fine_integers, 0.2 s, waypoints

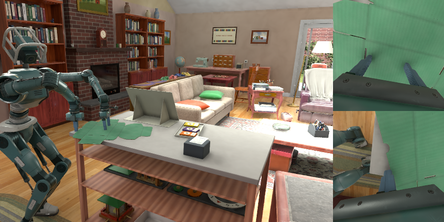R 360 -50 23, 0 0 -100, 100 -1 0, 0. L 547 65 15, 9 0 -100, 1 -100 0, 90. Base. Camera 1056 -1677 608, -4 97 -26, 100 4 2
36025,-4953,2259,22290,22080,28,0,54654,6494,1538,-31374,-137,-1396,8957,0,0,0

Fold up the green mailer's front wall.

37032,-4774,3368,22106,21803,710,30,54498,6628,-723,-31303,-22,-1302,9000,-21,-2,-1
